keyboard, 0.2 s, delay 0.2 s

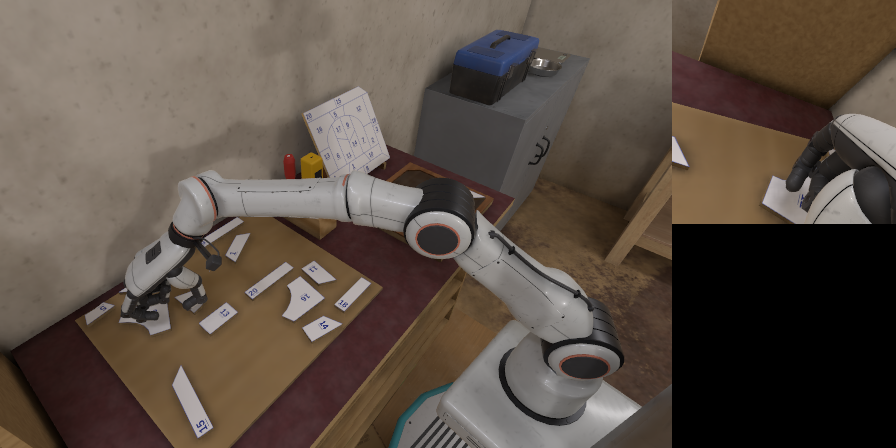R -343 699 482, 2 100 0, -93 2 -38, 28, tips 23 32 155, 23 101 157, 9 62 105, -14 57 94, -30 56 85. Base. Camera 744, 1 67 74, 100 -1 0

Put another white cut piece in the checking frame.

> a5 f5 s3
